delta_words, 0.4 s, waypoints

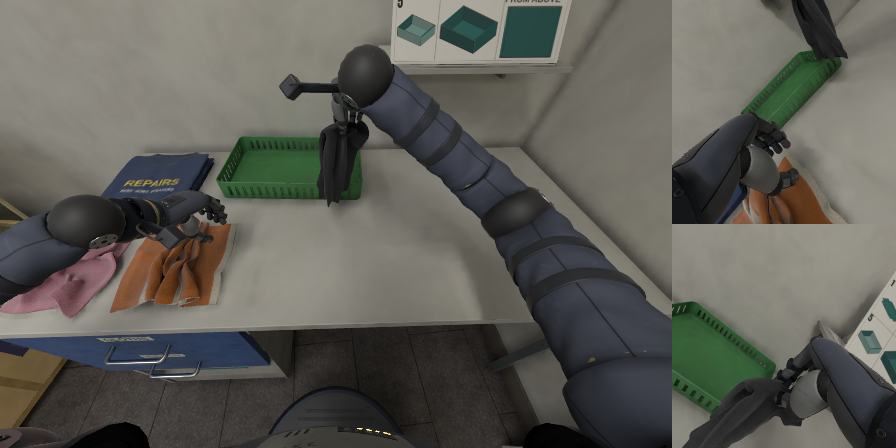R 9 254 523, -3 93 37, -8 -37 92, 4, tips 10 28 123, 21 45 124, 5 48 126, -13 49 123, -28 49 109. L -271 408 344, 6 98 20, -31 21 -93, 31, tips 15 -24 124, 21 -70 125, 4 -70 125, -12 -70 121, -28 -72 109. Base. Head 0 49. Camera 923, 0 75 66, 100 0 0

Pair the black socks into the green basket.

R right 0 tipaway 0 close 4t510537484i498482491m500488493r500498499l500500500 L right 0 tipaway 0 open 1t500500500i500500500m500500500r500500500l501500500 B595500500
